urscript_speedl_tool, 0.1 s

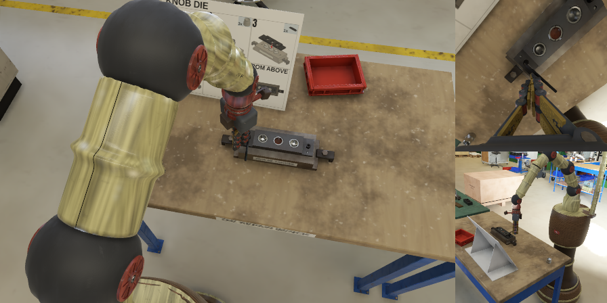R 9 883 507, 0 100 0, 60 0 -80, 0. Base. Camera 968, -2 88 47, 100 2 0

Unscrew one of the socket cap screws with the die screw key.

speedl(in_tool([0.100, 0.102, -0.001, 0.01, 0.00, 0.26]), a=5)
rq_move(254)
set_base([0.000, 0.000, 0.00])
